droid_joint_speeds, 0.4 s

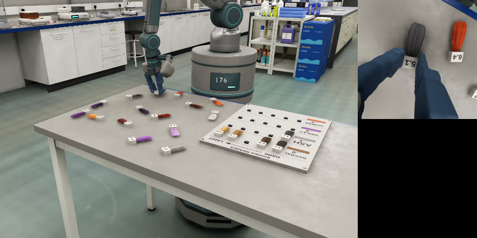R joints 60 44 127 -4 20 -31, 209 -322 28, -12 15 -98, 43 90 9, 25. Torso joints 264. Base. Camera 1616 -144 478, -92 -6 -39, -6 100 0

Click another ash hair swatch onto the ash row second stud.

[-0.35, -0.25, 0.13, 0.19, 0.11, 0.19, 1.00, 0.000, 0.000, 0.000, 0.000]
